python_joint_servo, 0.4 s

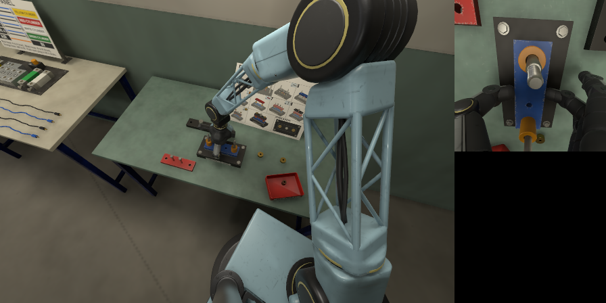R joints -42 39 19 111 -22 33 61, 391 518 48, 0 0 -100, 97 26 0, 49, tips 0 -38 160, 30 95 176, 0 35 162, -30 100 175. Torso joints 486. Camera -3 239 822, 43 27 -86, 53 -85 0
arm.servo_j([-0.739, 0.681, 0.333, 1.941, -0.380, 0.581, 1.064])
arm.gripper.move(0.049)
arm.move_thumb(0.000, -0.038, 0.160)
arm.move_index(0.030, 0.095, 0.176)
arm.move_middle(0.000, 0.035, 0.162)
arm.move_ring(-0.030, 0.100, 0.175)
torso.move(0.486)

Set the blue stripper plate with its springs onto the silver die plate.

arm.servo_j([-0.722, 0.604, 0.371, 1.930, -0.333, 0.669, 1.038])
arm.gripper.move(0.058)
arm.move_thumb(0.000, -0.041, 0.167)
arm.move_index(0.030, 0.113, 0.166)
arm.move_middle(0.000, 0.041, 0.168)
arm.move_ring(-0.030, 0.118, 0.162)
